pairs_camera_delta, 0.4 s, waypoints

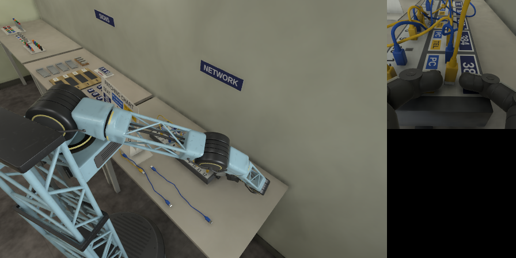R 136 197 1249, -71 -30 64, 69 -44 57, 19, tips 0 -23 157, 30 118 162, 0 19 160, -30 117 164. Base. Camera 1050, 6 -72 -69

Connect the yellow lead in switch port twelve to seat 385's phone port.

position x=-4 y=-23 z=-16 rotation rx=-10.6 ry=+7.0 rz=-8.9 grip=-1 thumb thumb_x=+0 thumb_y=+1 thumb_z=+0 index index_x=+0 index_y=+5 index_z=-5 middle middle_x=+0 middle_y=+0 middle_z=+0 ring ring_x=+0 ring_y=+9 ring_z=-8 | base forward=+0 left=+0 turn_left=+0.0
